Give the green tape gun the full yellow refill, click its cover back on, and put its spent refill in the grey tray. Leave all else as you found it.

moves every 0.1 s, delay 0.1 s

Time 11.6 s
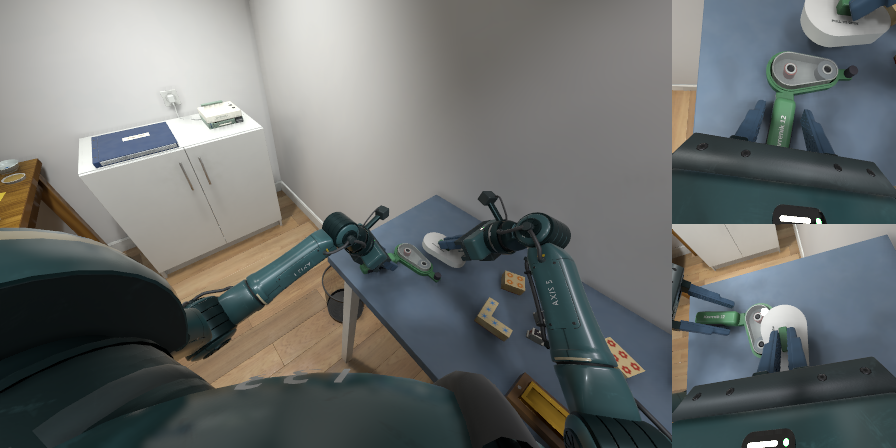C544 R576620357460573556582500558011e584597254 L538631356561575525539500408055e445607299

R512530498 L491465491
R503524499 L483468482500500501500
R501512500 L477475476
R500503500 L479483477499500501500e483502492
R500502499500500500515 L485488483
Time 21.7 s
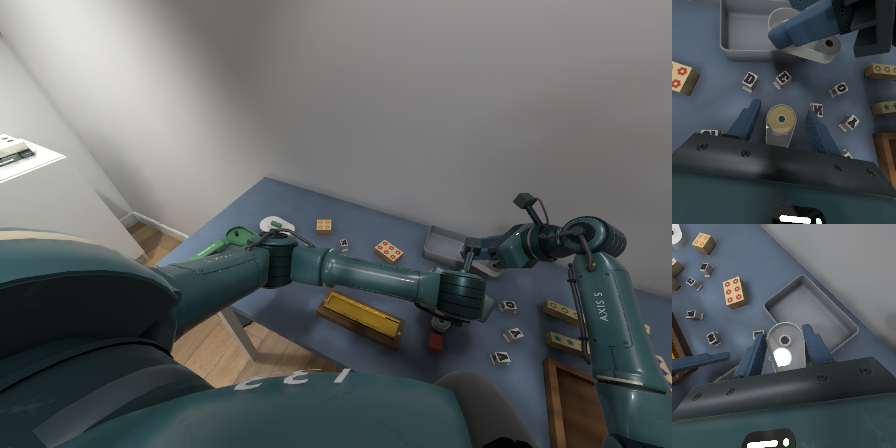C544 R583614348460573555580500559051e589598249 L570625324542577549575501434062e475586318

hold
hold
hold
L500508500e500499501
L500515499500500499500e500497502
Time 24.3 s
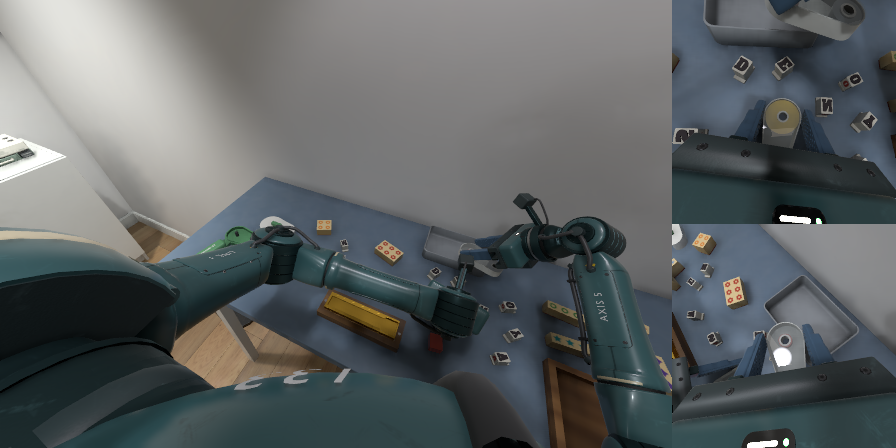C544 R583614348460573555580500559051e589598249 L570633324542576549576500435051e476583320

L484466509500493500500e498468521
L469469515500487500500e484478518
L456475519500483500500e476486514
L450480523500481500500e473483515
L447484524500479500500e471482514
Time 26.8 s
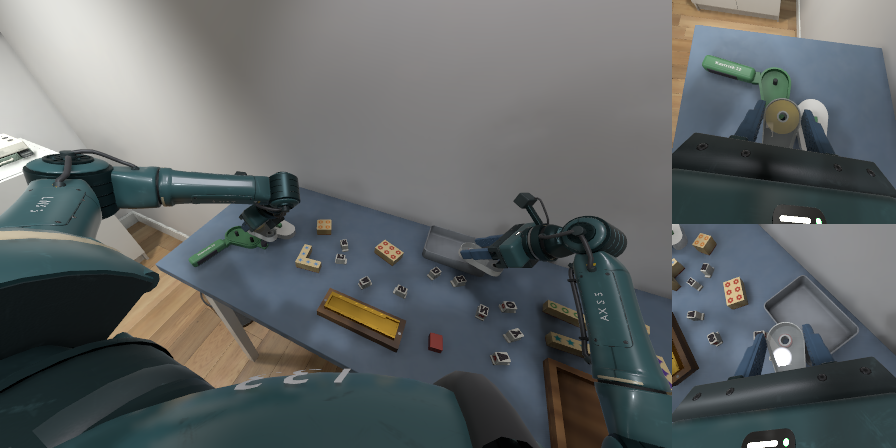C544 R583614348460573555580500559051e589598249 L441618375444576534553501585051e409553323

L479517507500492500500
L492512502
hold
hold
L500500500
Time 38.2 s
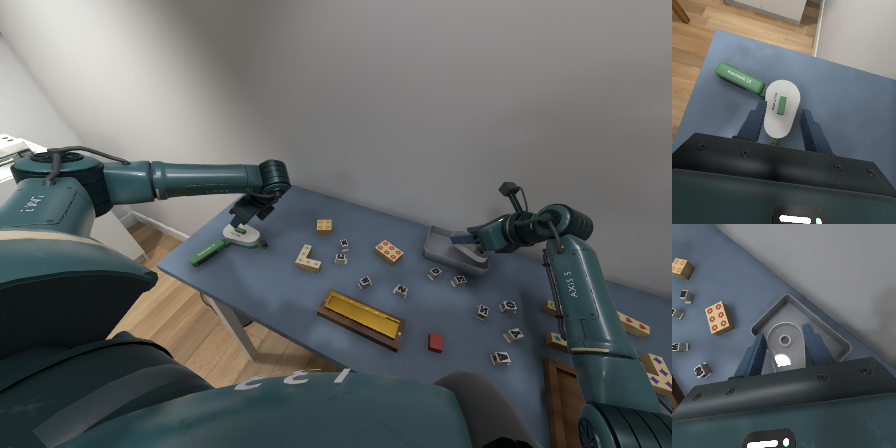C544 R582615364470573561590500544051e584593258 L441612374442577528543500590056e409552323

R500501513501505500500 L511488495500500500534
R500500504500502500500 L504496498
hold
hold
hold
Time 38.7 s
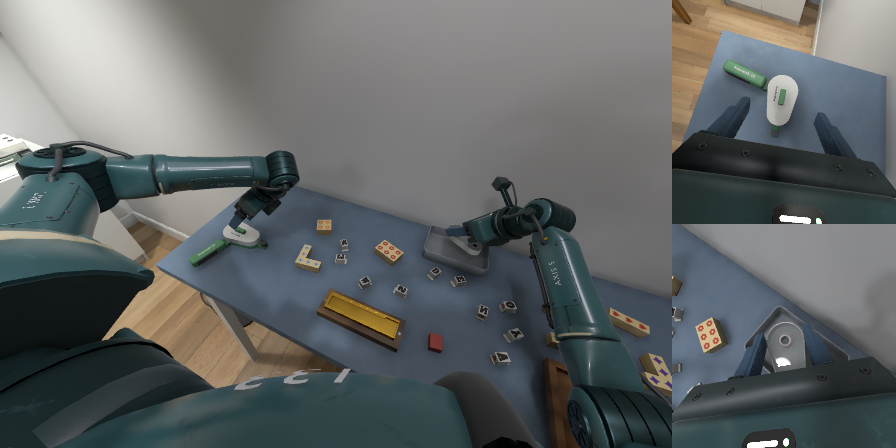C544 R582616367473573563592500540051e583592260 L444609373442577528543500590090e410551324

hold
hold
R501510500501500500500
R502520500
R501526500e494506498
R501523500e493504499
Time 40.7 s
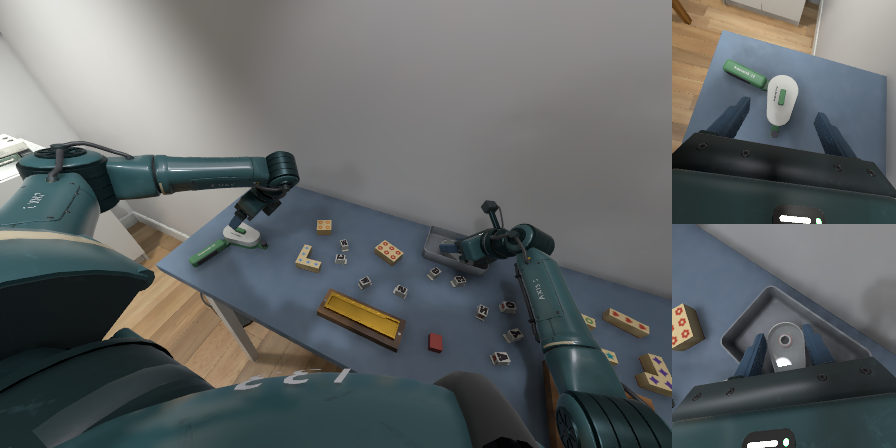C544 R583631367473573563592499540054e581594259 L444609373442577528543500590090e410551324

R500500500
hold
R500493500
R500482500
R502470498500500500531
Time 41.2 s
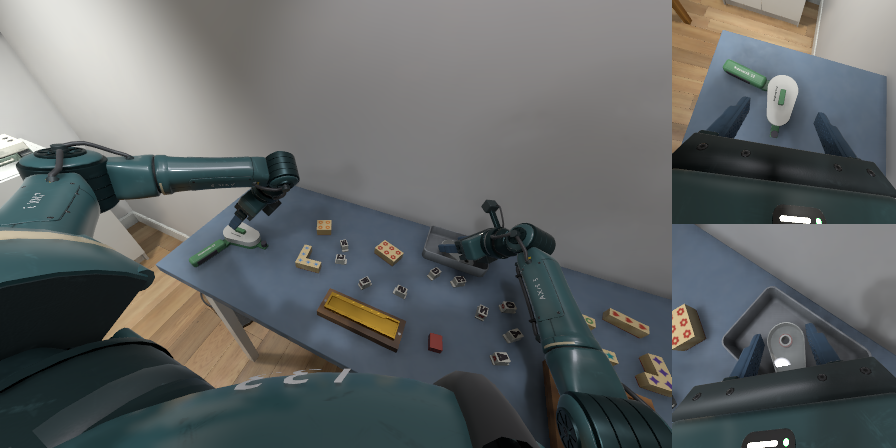C544 R583628367473573563592499540059e581594259 L444609373442577528543500590090e410551324

R504462493
R508461484e510504491
R512464474e512508484
R514471471e513508482
R511478475
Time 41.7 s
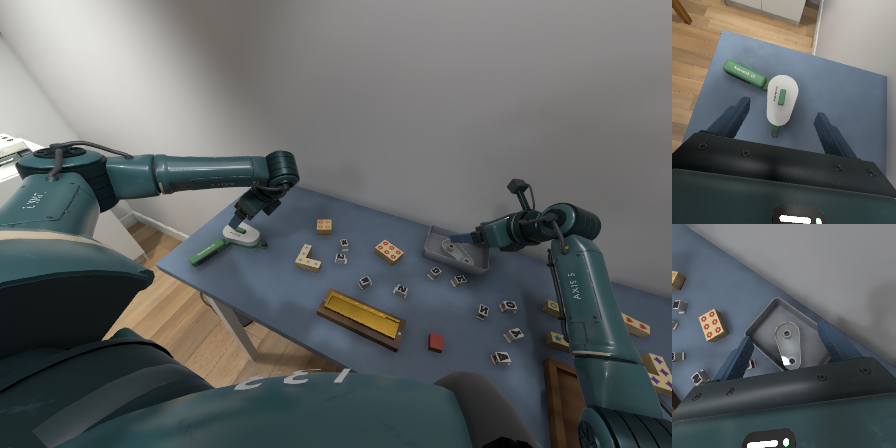C544 R587610358474573563592499540090e587596253 L444609373442577528543500590090e410551324

R507487484
R503494493
R500499499
hold
hold
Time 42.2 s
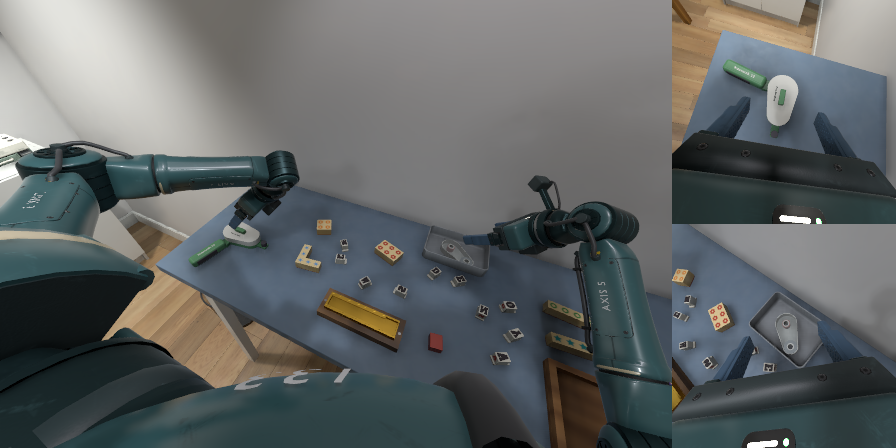C544 R589606354473573563592499540090e589596251 L444609373442577528543500590090e410551324

hold
hold
hold
hold
hold
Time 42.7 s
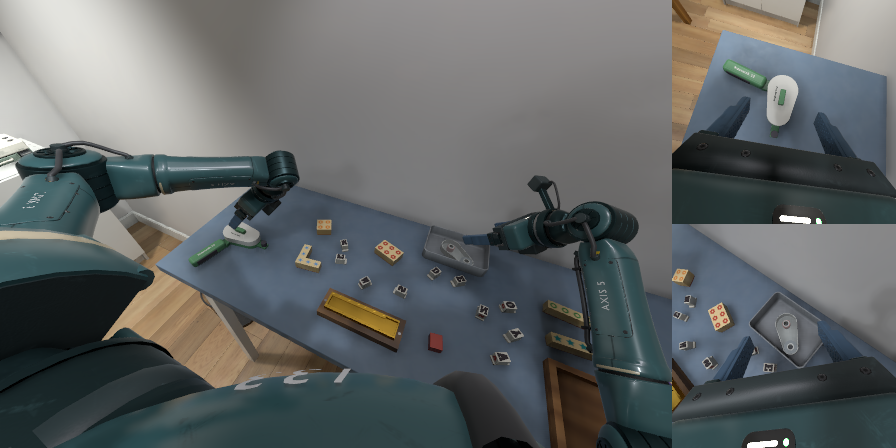C544 R589606354473573563592499540090e589596251 L444609373442577528543500590090e410551324

done
